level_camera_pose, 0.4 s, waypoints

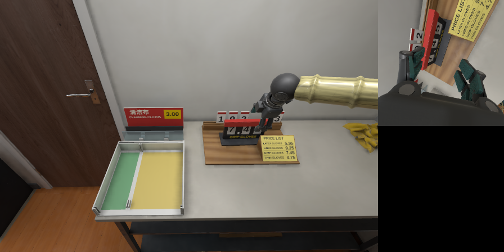R 303 489 608, 0 91 42, 3 42 -91, 78. Base. Camera 734, 0 65 76, 100 0 0
R576622402500591542503542409078 B500500500

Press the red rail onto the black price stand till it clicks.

done
